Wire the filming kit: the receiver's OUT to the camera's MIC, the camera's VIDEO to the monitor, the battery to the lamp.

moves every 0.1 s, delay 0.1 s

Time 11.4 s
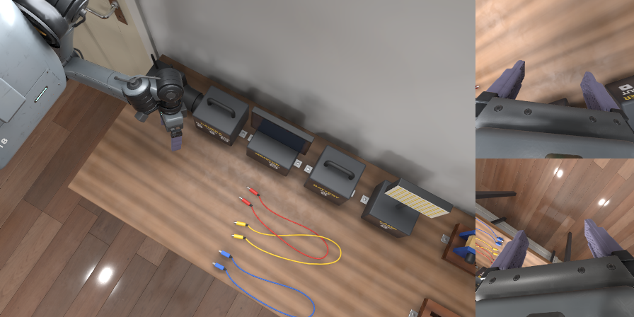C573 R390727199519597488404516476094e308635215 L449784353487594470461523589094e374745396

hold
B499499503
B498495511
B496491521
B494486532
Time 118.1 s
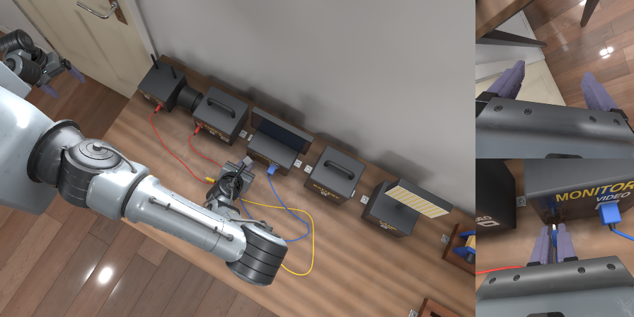C573 R508800336534571562588500452011e509687259 L363790398530594487411523461094e321752323

hold
hold
R500500500500500500496
R500500500500500500504
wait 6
R499490501
R497480502
R488480504500501500500
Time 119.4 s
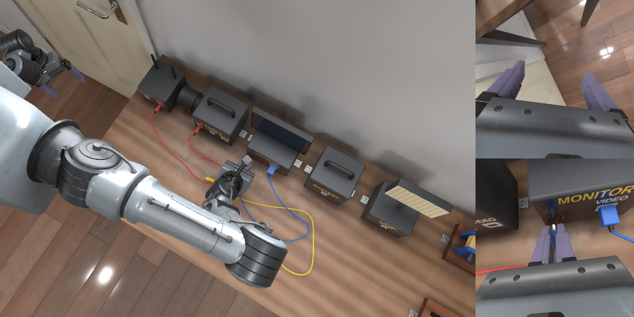C573 R508796337534571562587500451011e508684257 L363790398530594487411523461094e321752323

R477488509500501500500
R472502512500502500500
R474513511
R484517506
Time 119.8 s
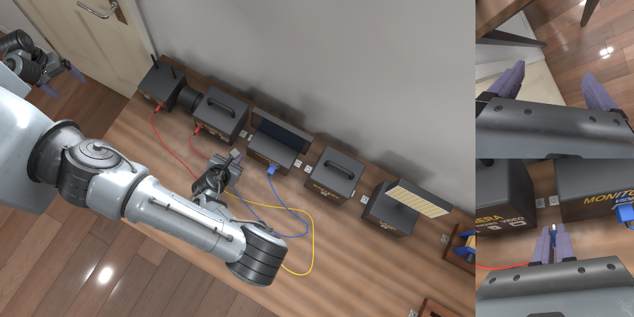C573 R497795341536571561586500450011e509690262 L363790398530595487411523461094e321752323

R495516501
R500509499
R500503500
hold
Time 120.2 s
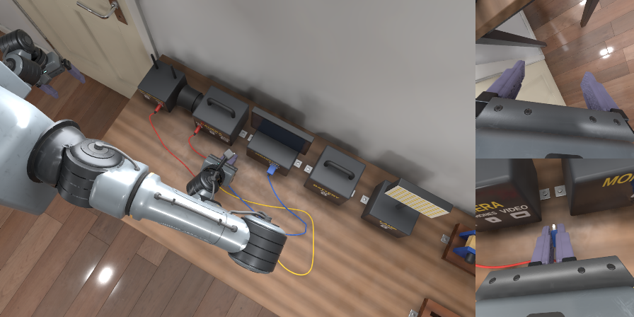C573 R496800341536571561586500450011e510694265 L363790398530594487411523461094e321752323

hold
R502500499504500506505
R503500499508500513500
R503499498508500516500
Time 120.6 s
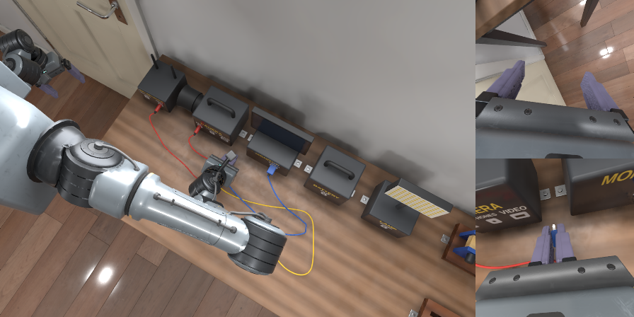C573 R496800341529570565586511450011e510692263 L363790398530594487411523461094e321752323

R503500498508500516500
R503500498509500515500
R503500497509500515500
R504501498508500515500
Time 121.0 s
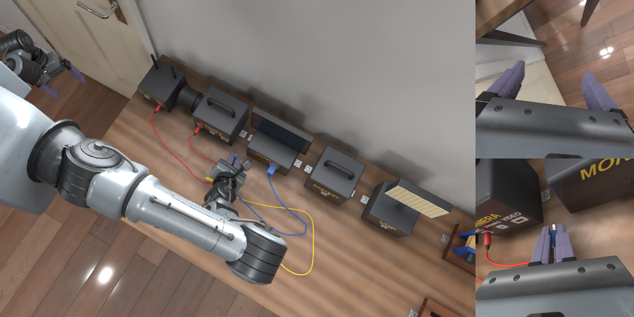C573 R498800340513566574580537453011e509688259 L363790398530594487411523461094e321752323

R504501498508500515500
R503501498509500515500
R503502498509500515500
R503503499509500515500
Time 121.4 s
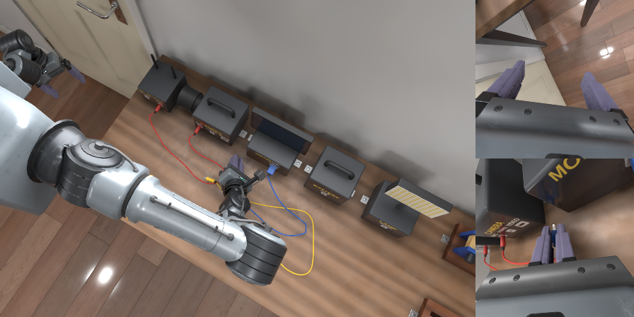C573 R499800339498556583568561460011e509690260 L363790398530594487411523461094e321752323

R503503499509500514500
R503503499508500514500
R503504498507500514510
R502503499505500508500
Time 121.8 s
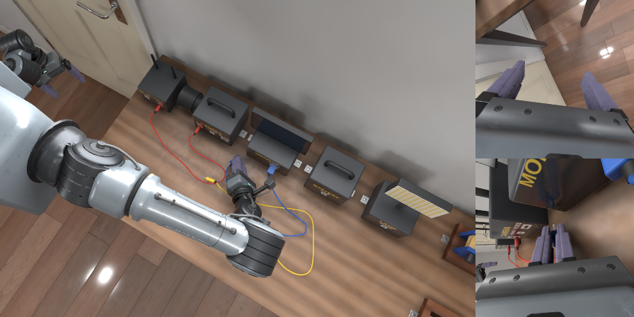C573 R501801339486543589552580470011e509697264 L363790398530594487411523461094e321752323

R500502499501501501500
R501502499496502492500
R502502498493503485500
R502504497492503483494
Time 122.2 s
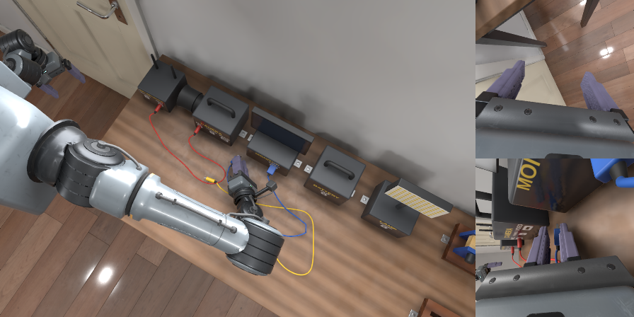C573 R501801339492546589558575467020e509695263 L363790398530594487411523461094e321752323

R502503496492503483500
R503502495492502482500
R504502495492502481500
R503501496492502482500e501498502
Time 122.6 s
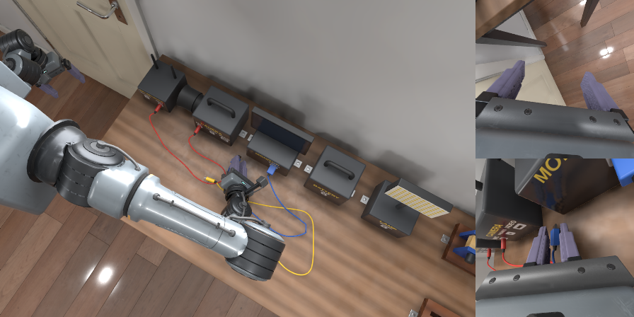C573 R501801338508554583573554458021e509692261 L363790398530594487411523461094e321752323

R501501498493502482500
R500500500494502483500
R499501499494502484509
R499501498496501490500
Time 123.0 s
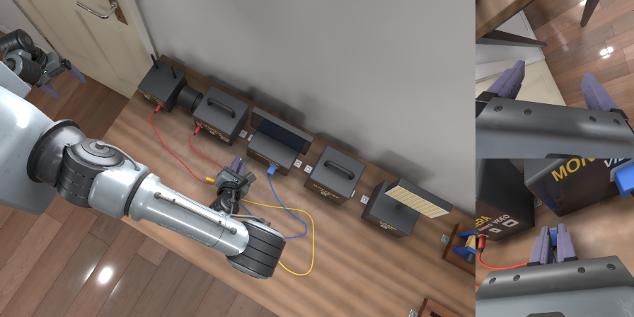C573 R502801337525558577583529451014e509694263 L363790398530594487411523461094e321751323

hold
hold
hold
hold
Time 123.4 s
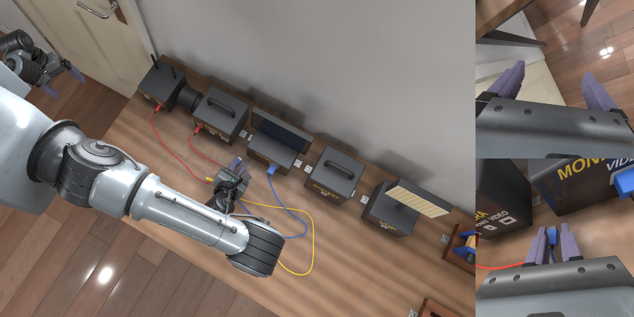C573 R502801337527558577583526451023e509695263 L363790398530594487411523461094e321751323

R499501501499500499500
R495501502499500495500
R490500504498500491500
R489501504497501490500
R491501504497501490500
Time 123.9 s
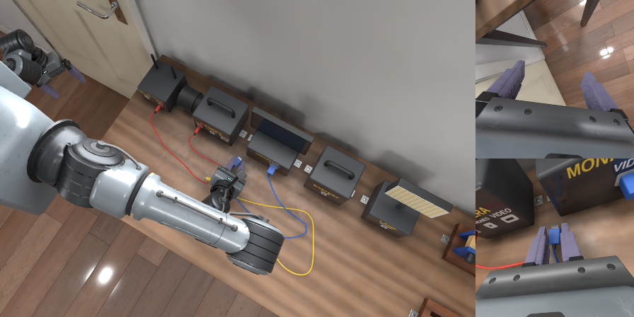C573 R499801338532557575585517450023e508699265 L363790398530594487411523461094e321751323

R495500504497500491500
R498501502497500492497
R499502500497500494500
R500502500497500495500
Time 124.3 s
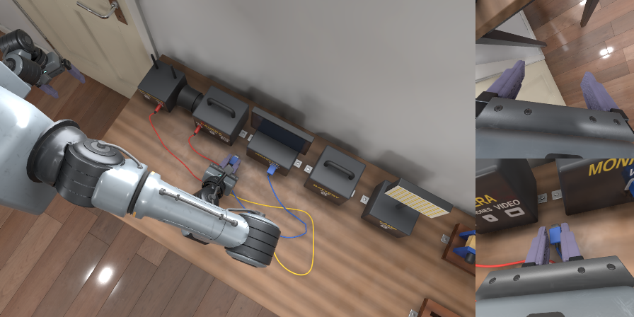C573 R497802339540556572586504449023e508704268 L363790398530594487411523461094e321751323

R500502500
R500503500e498504498
R500504500e498503497
R500505500
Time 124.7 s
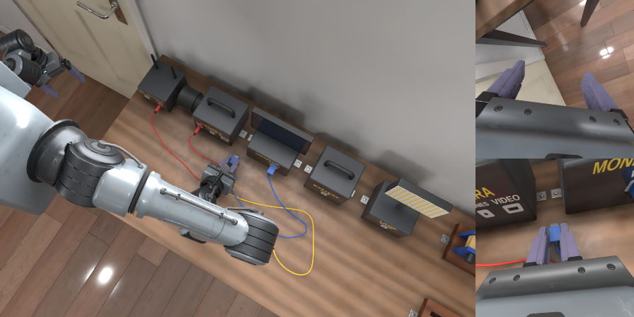C573 R497803339542556571586500449021e507706268 L363790398530594487411523460094e321752323

R500505500
hold
R500503500500500500490
R500503500499500500490
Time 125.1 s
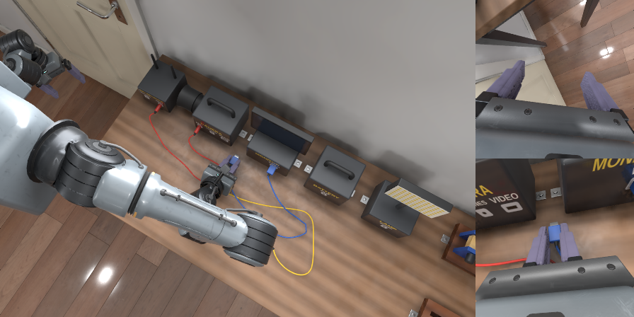C573 R497803339542556572586500449021e507706268 L363790398530594487411523461094e321752323

R500503500499500500490
hold
hold
hold
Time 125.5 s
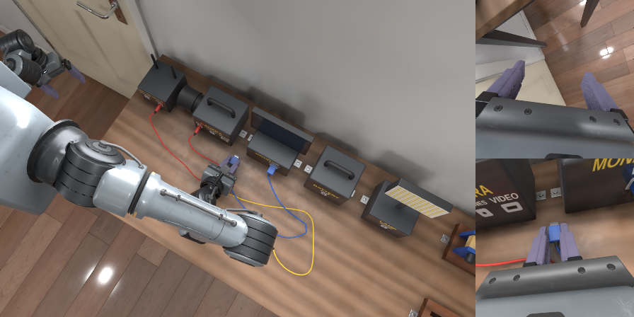C573 R497803339542555572586500449020e507706268 L363790398530594487411523461094e321752323

hold
hold
R500491500
R499478500
R495470502
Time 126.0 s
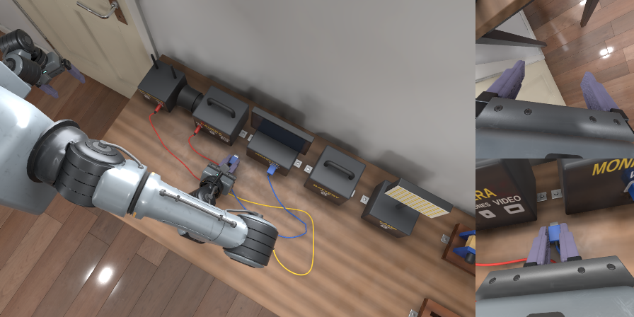C573 R497799339542556571586499449020e507703266 L363790398530594487411523461094e321752323

R488471503
R474484505
R465498507501500500500
R475505514
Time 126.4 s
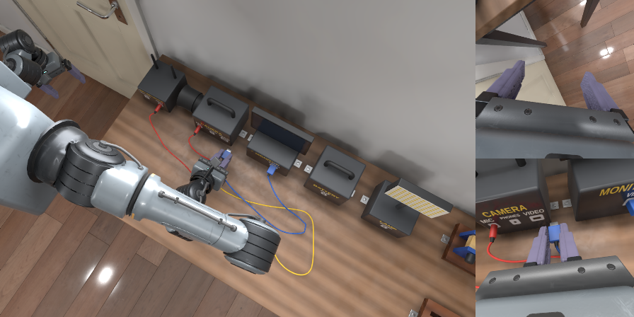C573 R487792341542556571586500449020e507705266 L363790398530594487411523461094e321752323

R493507517e496516508
R502505512
hold
hold
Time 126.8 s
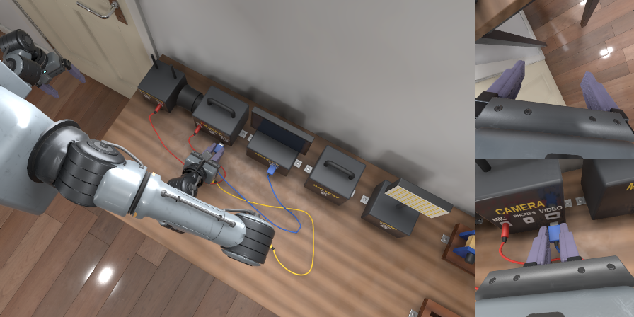C573 R485794346542556572586500449020e506709268 L363790398530594487411523461094e321752323

hold
R501500502
R502500504
R502500505
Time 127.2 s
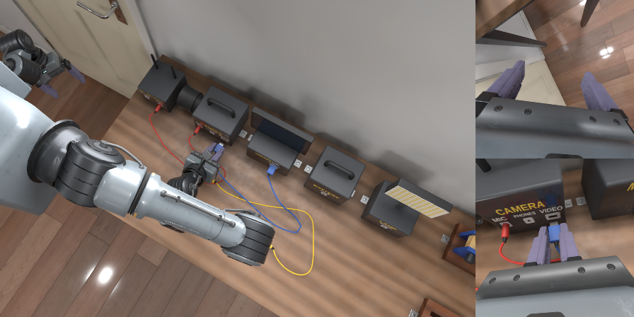C573 R485794347542556572586500449020e506709268 L363790398530594487411523461094e321752323

R502500504
R502501503
R502501503
R502500503
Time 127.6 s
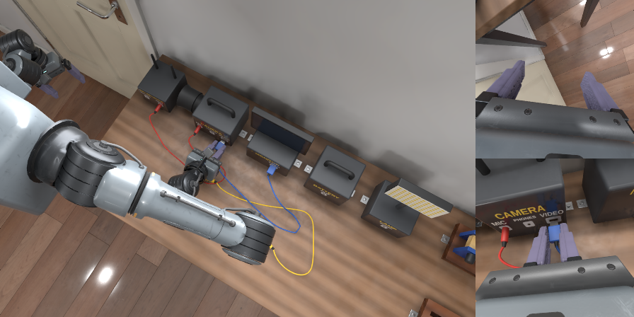C573 R486794349542556572586500449020e506709269 L363790398530594487411523461094e321752323

R502499503
R501500503
R501500502
R502500503
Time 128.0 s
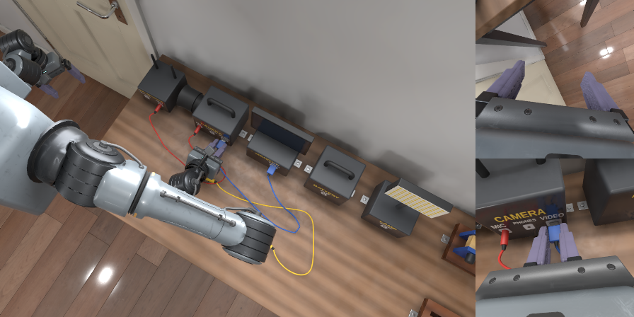C573 R487794349542556572586500449020e506709269 L363790398530594487411523461094e321752323

R503500504
R503499505
R504499506
hold
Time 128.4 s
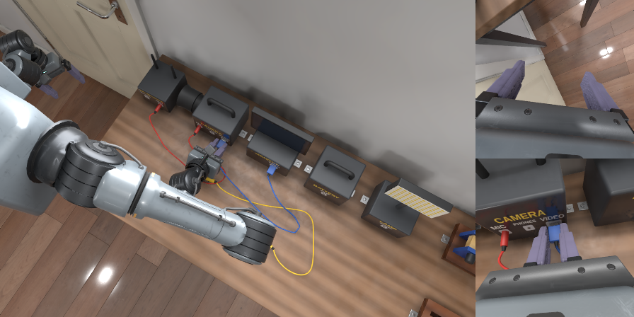C573 R487794350542556571586500449020e506708269 L363790398530594487411523461094e321752323

hold
R504499507
R505499509
R506499511
R507498512
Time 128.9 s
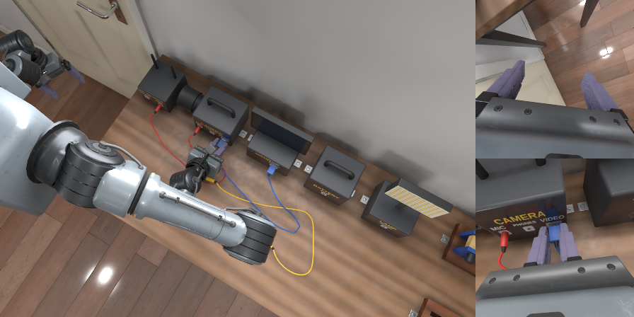C573 R487794350542557571586500449020e507708269 L363790397530594487411523461094e321752323

R508498514502500499500
R508498513
hold
hold
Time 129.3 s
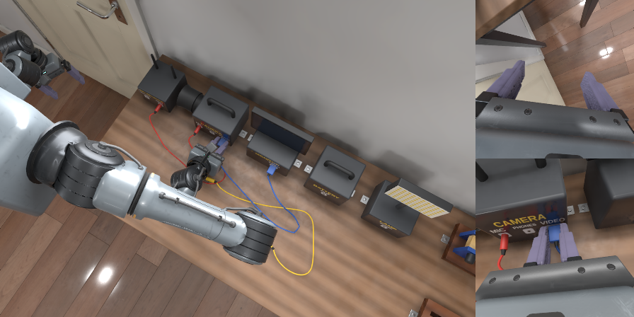C573 R488794351541557571586500450020e507708269 L363790397530594487411523461094e321752323

R506498510
R504499507
R503499505
R502499503
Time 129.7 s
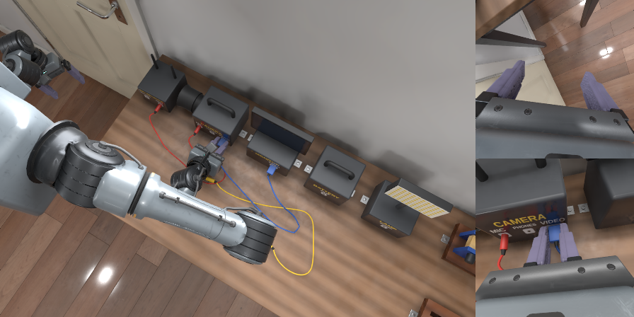C573 R488794351542556571586500450020e507708269 L363790398530594487411523460094e321752323

R502499502
hold
hold
R500500500
R499500499
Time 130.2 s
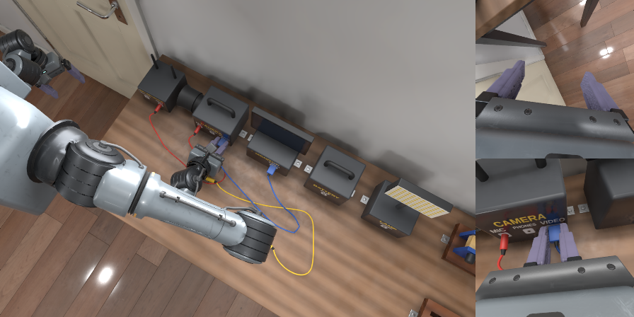C573 R488794351542556572586500450020e506708269 L363790398530594487411523461094e321752323

R499500498
hold
hold
R499500498500500500515
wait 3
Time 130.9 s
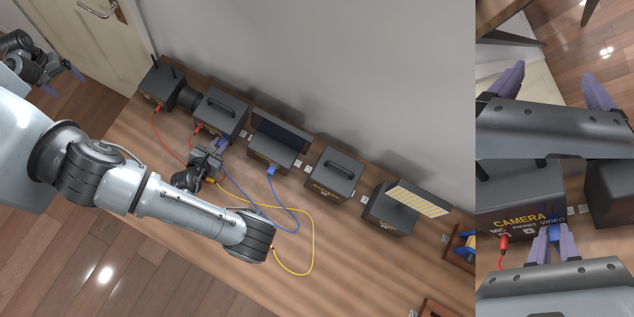C573 R488794351542555572586500450020e506709269 L363790398530594487411523461094e321752323

hold
hold
hold
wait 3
R495491492
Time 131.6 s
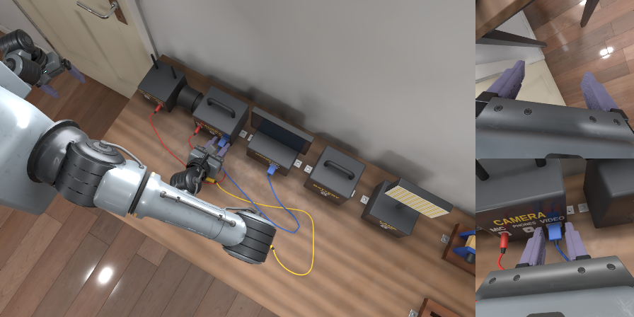C573 R488794351542555572586500450035e506709269 L363790398530594487411523461094e321752323

R491482482
R494481474499500500500
R501483471
R512487467499499501500
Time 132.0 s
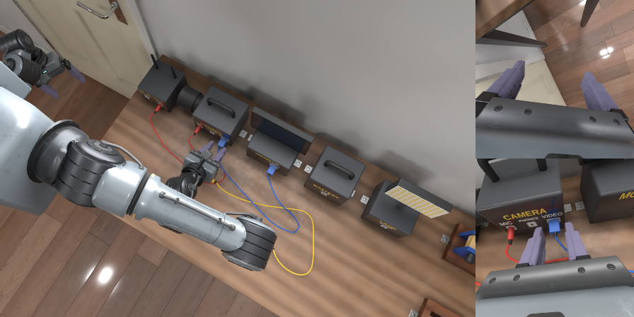C573 R485787342542556571586500450035e506702262 L363790398530594487411523461094e321752323

R520492463498497502500
R525495459497493502500
R526497458497490501500
R526499457497488501500
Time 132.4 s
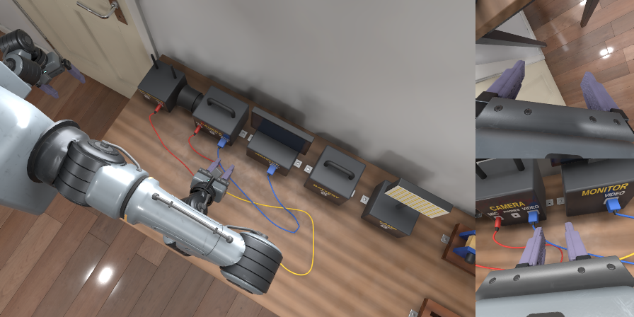C573 R494783325536559572590500456035e506680252 L363790398530594487411523461094e321752323

R525500457496486502500
R525500456496485502500
R525500457496484501500e491473491
R523501459496482501500
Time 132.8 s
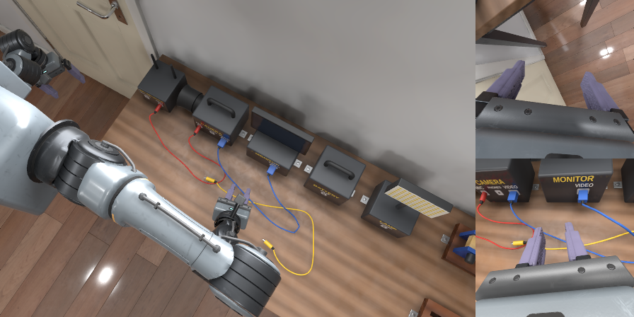C573 R505783306518564575597500476035e502664247 L363790398530594487411523461094e321752323

R522502460497482501500
R521505461497483500500
R521507463497483500500
R520509465498482500500
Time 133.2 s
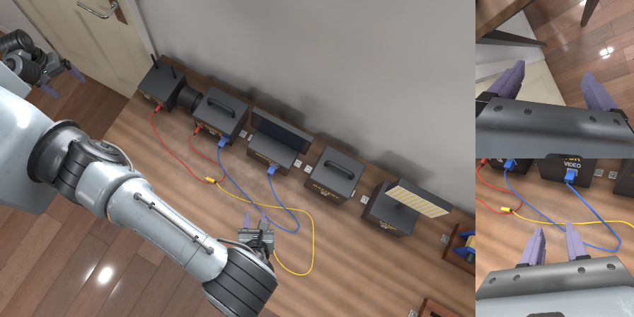C573 R515785288498568573600500503035e502663247 L363790398530594487411523461094e321752323

R519511466498482500500
R517514467498482499500
R517515468498483499500
R515514474499486499500
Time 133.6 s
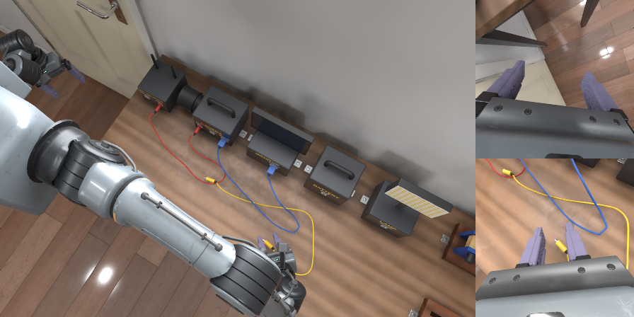C573 R523790273478570568595500530035e505676250 L363790398530594487411523461094e321752323

R511511480499489499500
R504506489499493500500
R501502497500498500500
hold
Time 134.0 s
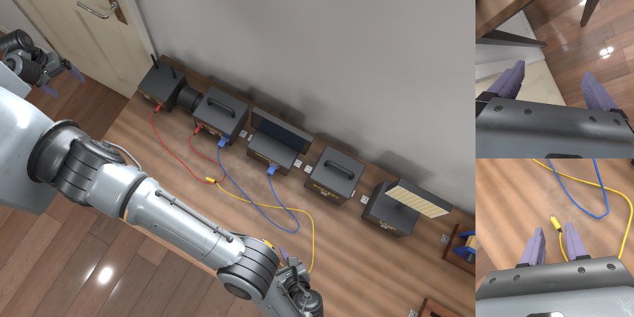C573 R526794265469571563590501544035e505690253 L363790398530595487411523461094e320752323

hold
hold
R501499500 L500501500
Re500495498 L500503500
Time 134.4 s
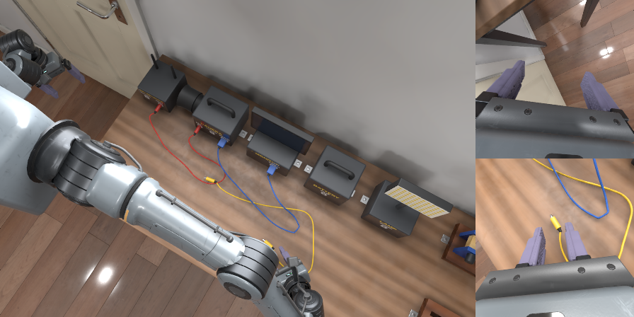C573 R526794266469571564590500543035e505690253 L363790398530594487411523461094e321752323

Re501493497 L500506500e500506500
Re501493497 L500508500e499509500
Re500492496 L500509500e499511500
R500499499e500491495 L500511500e500512500
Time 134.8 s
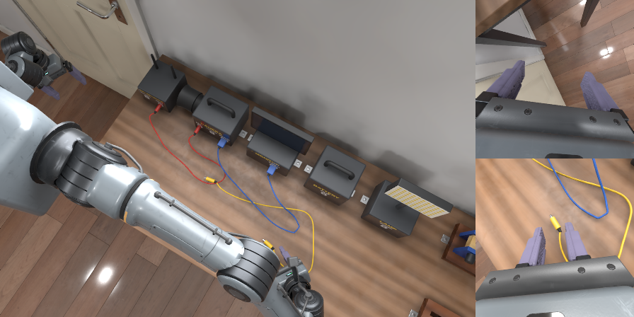C573 R527794266469571564590500543035e505687252 L363794398530594487411523461094e321755323

Re499491495 L500514500e500514500
Re498491495 L500516500e500516500
Re497493495 L500517500e499518500
Re497495496 L500518500e499519500
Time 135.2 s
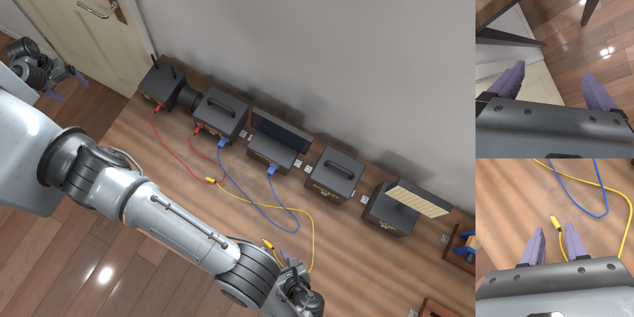C573 R526794265470571564590500543035e504683249 L363801398530594487411523461094e321762323

Re497497498 L500519500e499520500
R500499500e497498499 L500520500e500520500
Re497499499 L500521500e501520500
Re496500500 L500522500e501520500
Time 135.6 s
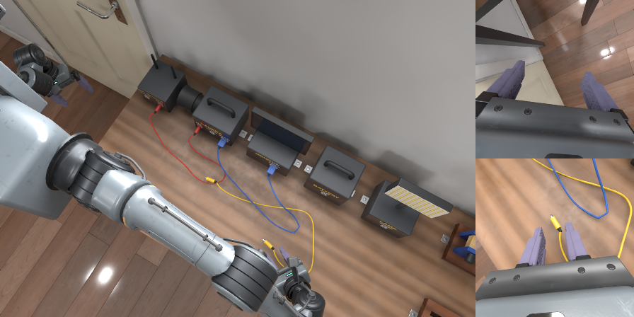C573 R526793265470571564590500543035e503682249 L363810398530594487411523461094e321771323

Re496502500 L500522500e501520500
Re496502500 L500521500e501520499
Re496503501 L500521500e501520500
Re496503501 L500521500e500520500
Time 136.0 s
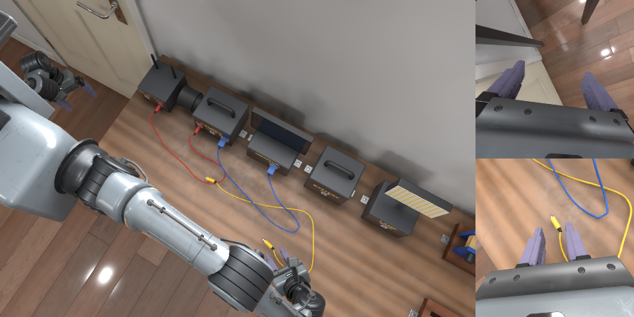C573 R527793265470571564590500543035e501683249 L363820398530594487411523461094e321780323

R500500500e495504501 L500520500e500520500
Re495504500 L500518500e499521501
Re494505500 L500517500e497521501
R500500500e495504501 L500515500e498519501
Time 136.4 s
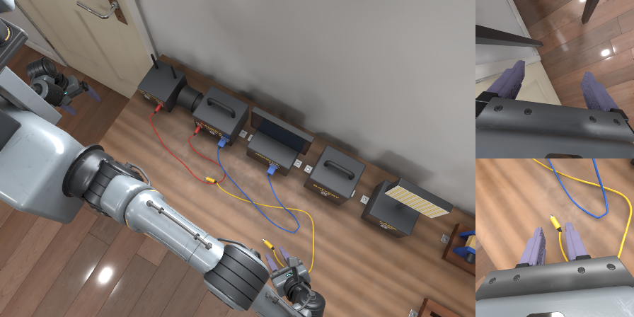C573 R527793265470571564590500543035e499685249 L363828398530594487411523461094e321789323

Re496504501 L500514500e499515500
Re496504500 L500512500e500512500
Re497503500 L500510500e500510500
L500508500e500508500
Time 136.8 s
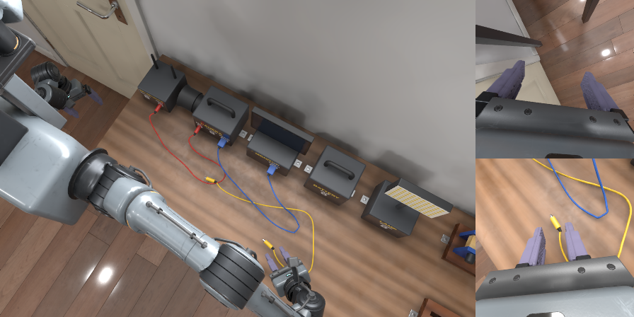C573 R527793265470571564590500543035e497686250 L363833398530594487411523461094e321795323

R500501501 L500506500e500505500
L500504500e500503500
hold
hold
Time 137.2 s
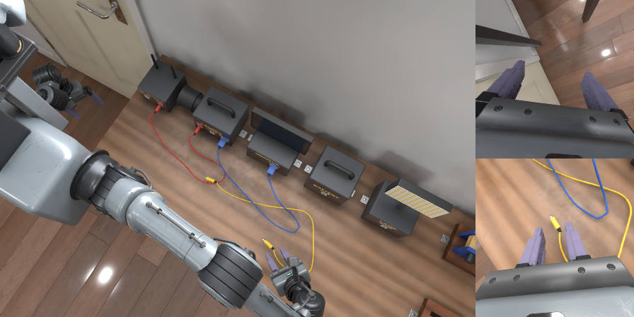C573 R527794265469571564590500543035e497687250 L363835398530594487411523461094e320797323

hold
R496507506502499501490
R492514513504498502500
R491519517505498503500
R492519515505498503500
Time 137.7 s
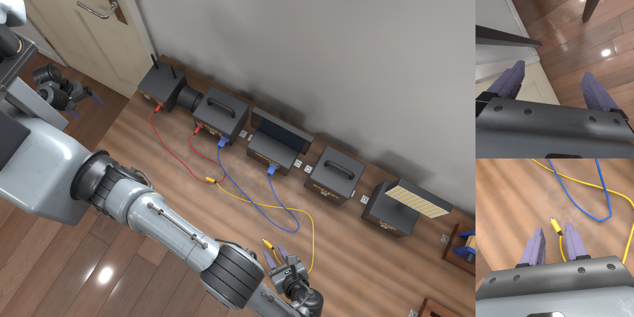C573 R524798269467568566589500545028e499691249 L363835398530594487411523461094e320797323

R495516510 L500500500
R497513505
R499508502
hold
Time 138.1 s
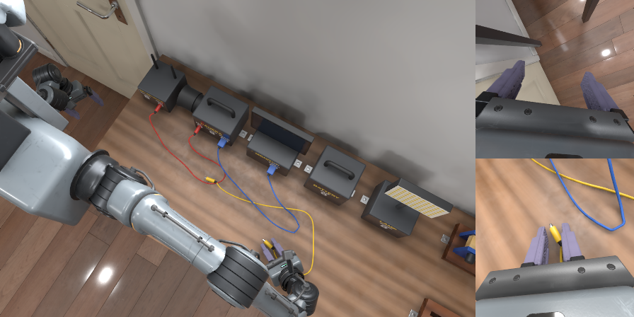C573 R522804273464564568589500546025e501696249 L363835398530594487411523461094e320797323

hold
R500502500500500500475
hold
hold
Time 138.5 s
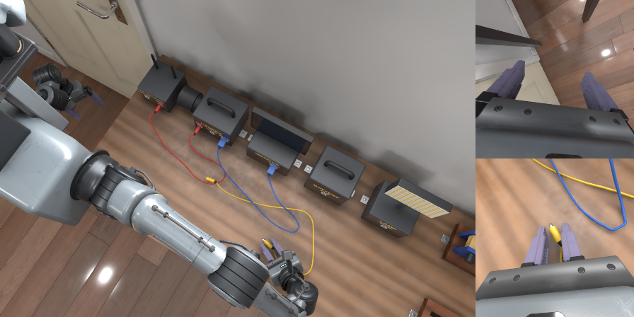C573 R522804273464564568588500547025e501696249 L363835398530594487411523461094e321797323

hold
R500502501
hold
hold
hold
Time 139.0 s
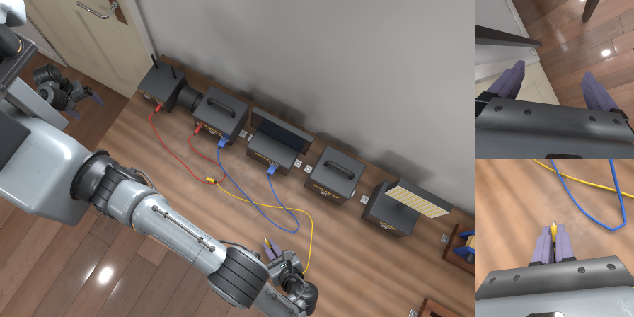C573 R522804273464564568588500547011e501696249 L363835398530594487411523461094e321797323

R500489501
R502475501500501500500
R509468500500503500500
R517468499500506500500
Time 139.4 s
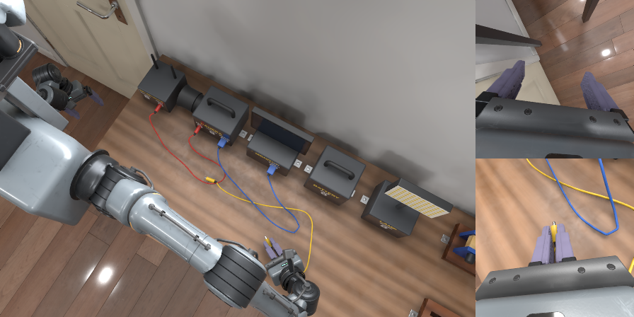C573 R524795273466564568589500545011e498690249 L363835398530594487411523461094e320797323

R527469499500510500500
R536472499500514500500
R542477499500516500500
R543483499500518500500 L500500500
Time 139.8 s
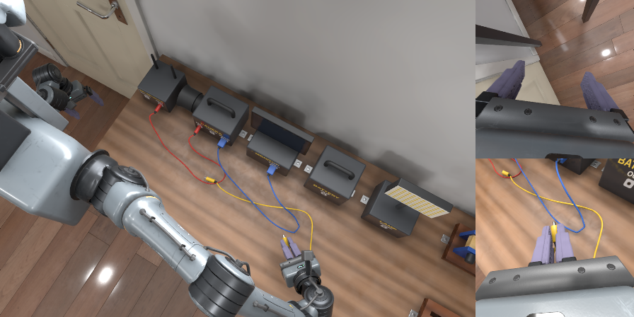C573 R539783273479565573596501527011e492687243 L363835398530594487411523461094e321797323

R543488499500518500500
R542492498500518499500
R541495499500518499500
R540497498500518499500
